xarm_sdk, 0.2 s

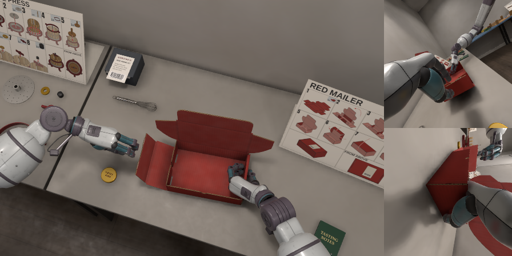R 740 -128 829, 75 8 -66, -10 100 1, 10, tips 22 44 153, 30 73 153, 6 76 154. L 635 266 955, 8 -50 -86, -13 85 -51, 26, tips 21 -34 153, 30 -80 155, 6 -80 154. Base. Camera 325 -127 2194, 35 16 -92, 35 -94 -3
right.set_servo_cartesian([740.1, -128.3, 828.6, 179.4, 48.5, -174.8])
right.set_gripper_position(72)
right.move_thumb(21.8, 43.7, 152.6)
right.move_index(29.8, 72.7, 153.5)
right.move_middle(5.8, 75.7, 153.9)
left.set_servo_cartesian([635.2, 266.1, 954.9, -149.4, 0.4, -171.4])
left.set_gripper_position(184)
left.move_thumb(20.7, -34.0, 153.1)
left.move_index(29.8, -80.2, 154.8)
left.move_middle(5.8, -80.2, 154.5)
base.move(0.0, 0.0, 0.0)

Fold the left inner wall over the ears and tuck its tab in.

right.set_servo_cartesian([741.3, -129.9, 815.6, 179.3, 52.7, -174.4])
right.set_gripper_position(66)
right.move_thumb(21.6, 44.1, 152.0)
right.move_index(29.8, 72.6, 153.4)
right.move_middle(5.8, 75.6, 154.0)
left.set_servo_cartesian([633.8, 287.0, 919.8, -138.9, 0.0, -171.4])
left.set_gripper_position(244)
left.move_thumb(21.3, -30.5, 153.1)
left.move_index(29.9, -82.8, 154.7)
left.move_middle(5.9, -83.5, 154.5)
